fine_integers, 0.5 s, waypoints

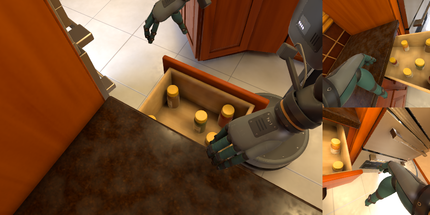R 508 -147 206, 0 0 -100, 100 0 0, 96, tips 15 -12 123, 21 106 124, 4 106 125, -13 107 122, -28 104 102. L 449 280 281, 0 0 -100, -100 0 0, 96, tips 15 12 123, 21 -106 124, 4 -106 125, -13 -107 122, -28 -104 102. Camera 608 421 779, -3 -48 -88, -97 22 -8
50759,-14682,20643,-22202,-22217,22,9600,1492,-1200,12307,2112,10562,12425,393,10631,12533,-1256,10666,12164,-2816,10434,10224,44925,27969,28141,22210,-22202,-10,9600,1504,1200,12308,2109,-10566,12424,399,-10619,12530,-1253,-10691,12154,-2813,-10437,10222

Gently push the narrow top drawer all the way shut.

48832,-14900,20172,-21376,-23229,-540,9600,1492,-1200,12307,2112,10562,12425,393,10631,12533,-1256,10666,12164,-2816,10434,10224,44914,28002,28098,22210,-22202,-10,9600,1504,1200,12308,2109,-10566,12424,399,-10619,12530,-1253,-10691,12154,-2813,-10437,10222
